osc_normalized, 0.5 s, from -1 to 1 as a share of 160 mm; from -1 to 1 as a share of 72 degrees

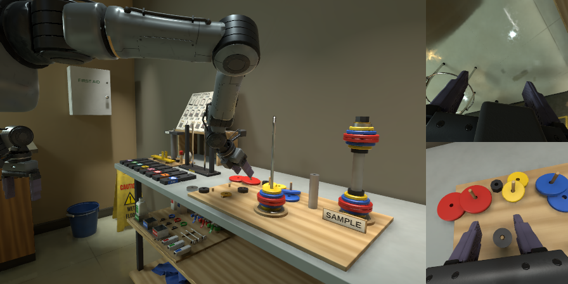R 503 -593 91, 54 -46 -71, -65 -76 0, 54. L 278 160 22, 0 0 -100, 0 -100 0, 94. Base. Camera -391 -611 309, 98 15 -12, 16 -99 1

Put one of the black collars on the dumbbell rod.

[-0.011, -0.009, -0.138, 0.000, 0.000, 0.000, -0.16, 0.000, 0.000, 0.000, 0.000, 0.000, 0.000, -1.00, 0.000, 0.000, 0.000]
